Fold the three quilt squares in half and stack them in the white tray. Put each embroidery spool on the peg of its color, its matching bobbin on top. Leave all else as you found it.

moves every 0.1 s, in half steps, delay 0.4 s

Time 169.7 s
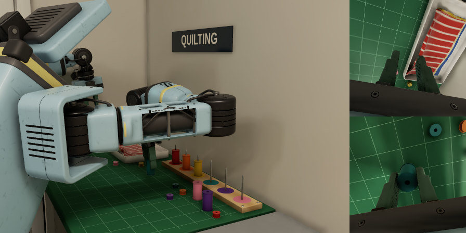C510 R480592533512599507546500411028e523539472 L416561620515598509583483553028e343520577

R574488492
R576498491
R577500489
R577500489
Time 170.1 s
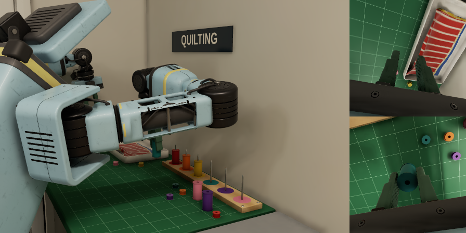C510 R485577533512599507546500411028e524533468 L415561620515598509583483553028e343521577

R577500489
R579500490e507502466
R576500491e505500473
R566500492e504502479
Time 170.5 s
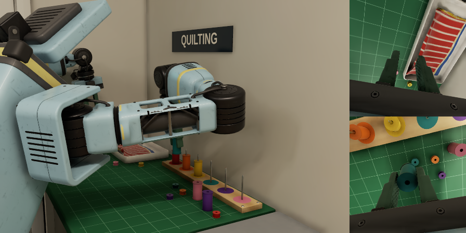C510 R501574531512599506546500411028e526534458 L416561620515598509583483553028e343521577

R554504493e502506482
R534512498e503504488
R514520500
R503514499
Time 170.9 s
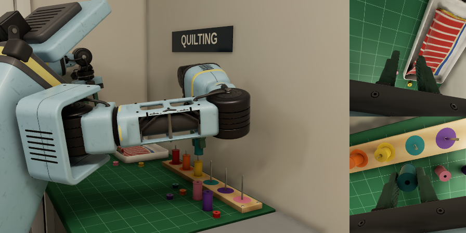C510 R518574528512599506546500411028e527535451 L416561620515598509583483553028e343520577

hold
hold
hold
hold
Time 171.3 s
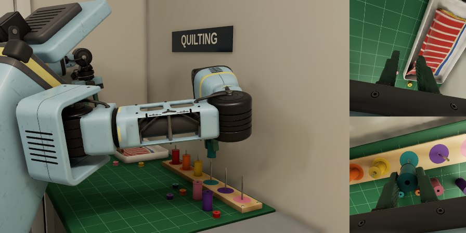C510 R527576527512599506546500411028e527536449 L416561620514599509583483553028e343521577

R498502499
R498506499
R500508500
R500508500
R500508500
R500512500
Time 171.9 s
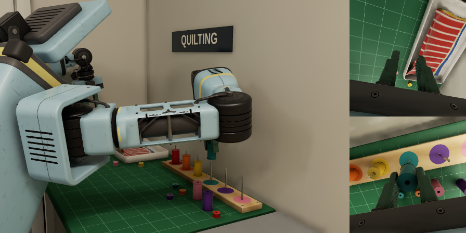C510 R527577527512599506546500411028e527537449 L416561620515598509583483553028e343520577

R500514500
R500518500
R500522500
R500526500
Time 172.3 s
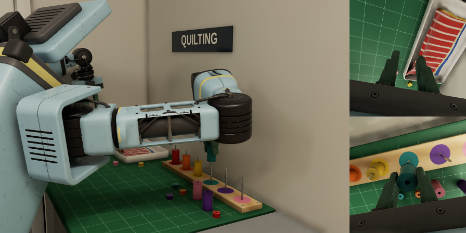C510 R527579527512599506546500411028e528537448 L416561620515598509583483553028e343521577

R500528500
R500528500
R500530500
R501530498
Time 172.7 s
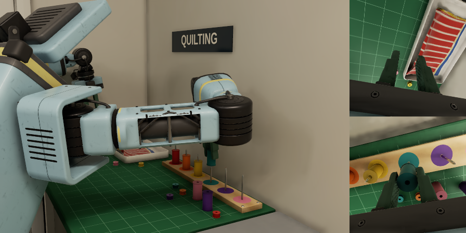C510 R527583527512599506546500411028e528539448 L416561620515598509583483553028e343521577

R500528500
R500524500
R500520500
R500514500
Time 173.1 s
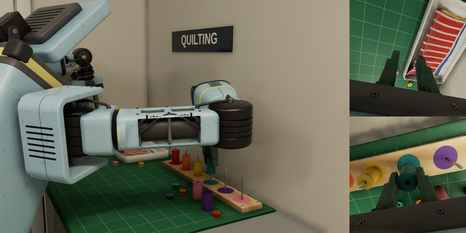C510 R527589527512599506546500411028e528541448 L416561620515598509583483553028e343521577

R500512500
R500508500
hold
hold
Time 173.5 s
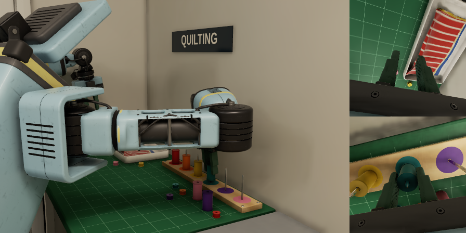C510 R527594527512599506546500411028e528542448 L416561620515598509583483553028e343521577

hold
R500500500502500501520
hold
R500500500500500500500
hold
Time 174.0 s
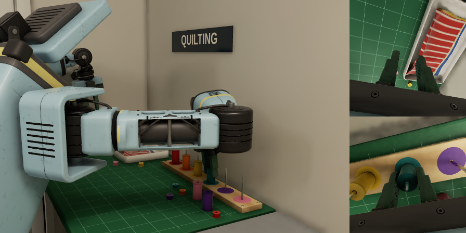C510 R527596527512599506546500411028e528543447 L416561620515598509583483553028e343521577

hold
hold
R490490494
R477478488
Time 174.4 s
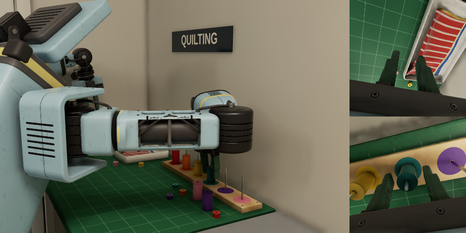C510 R527596527512599507546500411048e528543447 L416561620515598509583483553028e343521577

R467468482
R461462476e501482484
R465468462
R472476447
R481488436
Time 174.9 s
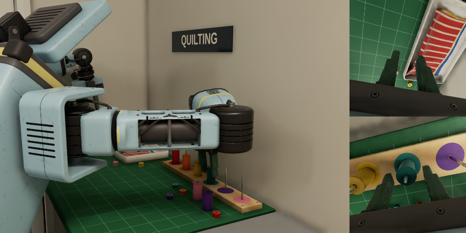C510 R526595526512599507546500411048e528543446 L416561620514599509583483553028e343521577

R488500432
R493522439
R495540455
R497550475
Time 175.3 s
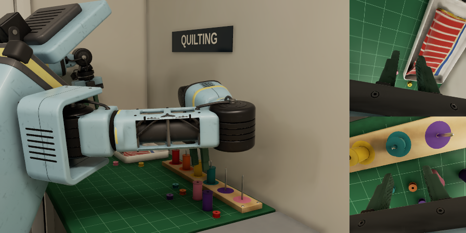C510 R518587517513599507546500411048e528540440 L415561620515598509583483553028e343521577

R500550493
R500540500
R500528500
R500514500
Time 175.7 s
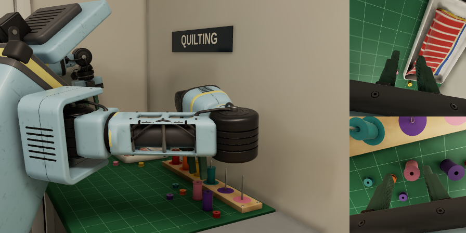C510 R515591505513599507546500411048e526542427 L416561620515598509583483553028e343521577

hold
hold
R500500500500500500497
hold
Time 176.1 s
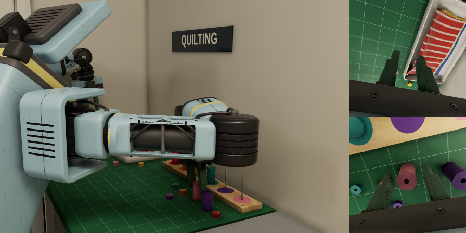C510 R515599504513599506546500411048e526544426 L416561620515599509583483553028e343521577

R500500500500500500497
hold
R500500500500500500497
hold
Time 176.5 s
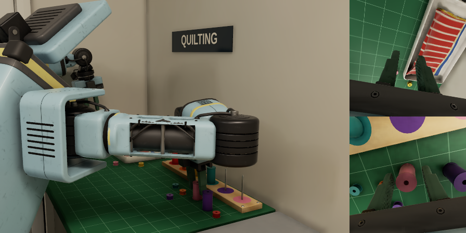C510 R515601504513599507546500411045e526544426 L416561620515598509583483553028e343521577

R500500500500500500497
hold
R500500500500500500497
hold
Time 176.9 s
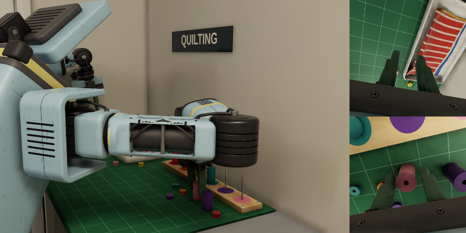C510 R515601504513599507546500411040e526544426 L416561620515598509583483553028e343521577

R500500500500500500497
hold
R500500500500500500497
hold
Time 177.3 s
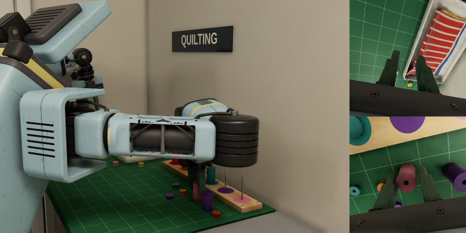C510 R515601504513599507546500411034e526544426 L416561620515598509583483553028e343521577

R500500500500500500497
hold
hold
hold
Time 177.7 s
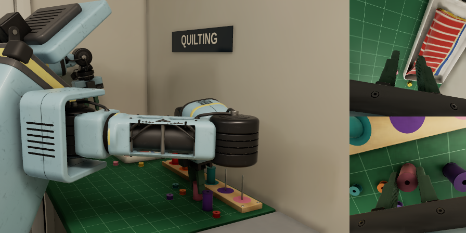C510 R515601504513599507546500411029e526544426 L416561620515598509583483553028e343521577

R500486500500500500497
R500468500
R500452500
R500442500
R502434501
R504432500
R517438496
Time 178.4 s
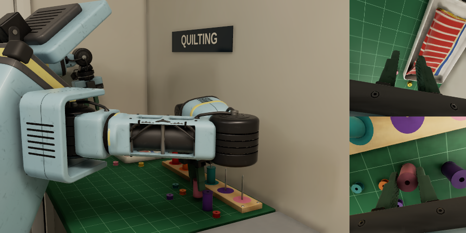C510 R515598504513599507546500411028e526544426 L416561620514599509583483553028e343521577

R531444489e498486492
R547458482e494490482
R558476479
R563492478
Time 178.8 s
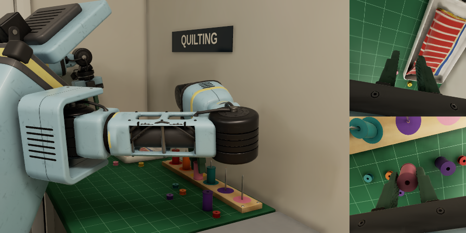C510 R516585503513599507546500411028e526541427 L416561620515598509583483553028e343521577

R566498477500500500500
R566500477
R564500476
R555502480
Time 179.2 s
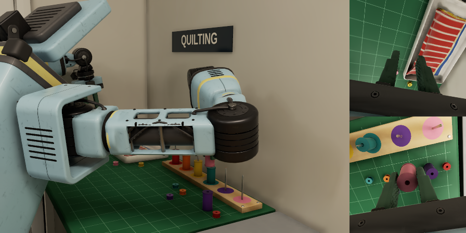C510 R525574500513599507546500411028e525540423 L415561620514599509583483553028e343520577

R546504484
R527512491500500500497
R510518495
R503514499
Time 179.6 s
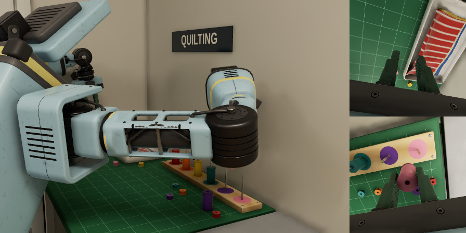C510 R539574495512599506546500411028e524540418 L416561620515598509583483553028e343520577

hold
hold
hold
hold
